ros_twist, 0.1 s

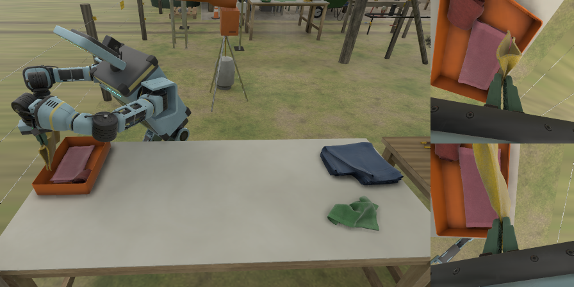R 492 -68 228, 12 14 -98, 89 -46 4, 5. L 570 86 225, -5 -18 -98, 89 -46 4, 6. Base. Camera 737 1311 931, -58 -57 -58, -70 71 1

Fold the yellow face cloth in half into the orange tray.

right_twist: {linear: {x: 0.027, y: -0.087, z: -0.016}, angular: {x: -0.04, y: -0.07, z: -0.36}}
right_gripper: {position: 0.003}
left_twist: {linear: {x: 0.074, y: -0.130, z: -0.026}, angular: {x: 0.05, y: -0.07, z: -0.38}}
left_gripper: {position: 0.004}
cmd_vel: {linear: {x: 0.000, y: 0.000}, angular: {z: 0.00}}
